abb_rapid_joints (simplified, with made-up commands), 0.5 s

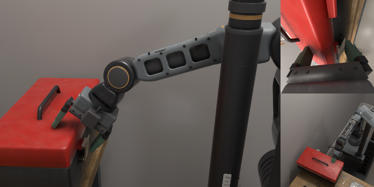R joints -84 1 110 10 32 -106, 94 483 156, -3 61 -79, 3 -79 -61, 94. Torso joints 313. Camera -512 270 538, 91 9 -41, 10 -100 0
MoveAbsJ [-83.8,1.1,109.6,10.4,32.2,-105.7], v10, fine, tool0;
g_MoveTo 94.0;
Set_torso [312.8];

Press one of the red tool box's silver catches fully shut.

MoveAbsJ [-83.8,1.5,110.1,10.7,31.3,-106.0], v10, fine, tool0;
g_MoveTo 65.3;
